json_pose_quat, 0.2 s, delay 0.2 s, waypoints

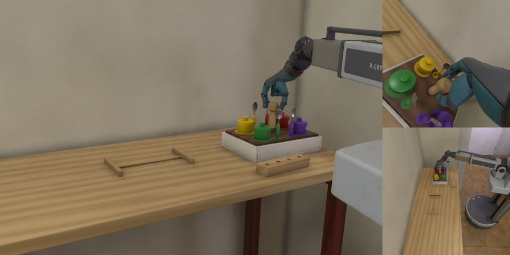R 768 -13 157, 0 -1 -100, 91 42 0, 45, tips 15 17 122, 24 78 123, 6 77 123, -9 32 78, -18 32 69. Base. Camera -520 707 464, 92 -30 -26, -31 -95 2
{"arm": {"position": [0.768, -0.013, 0.157], "rotation": [0.004, 0.539, 0.842, -0.004], "gripper": 0.045, "thumb": [0.015, 0.017, 0.122], "index": [0.024, 0.078, 0.123], "middle": [0.006, 0.077, 0.123], "ring": [-0.009, 0.032, 0.078], "little": [-0.018, 0.032, 0.069]}, "base": [0.000, 0.000, 0.000]}

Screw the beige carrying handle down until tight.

{"arm": {"position": [0.769, -0.013, 0.157], "rotation": [0.004, 0.150, 0.989, 0.001], "gripper": 0.046, "thumb": [0.014, 0.016, 0.122], "little": [-0.018, 0.032, 0.071]}, "base": [0.001, 0.000, 0.000]}
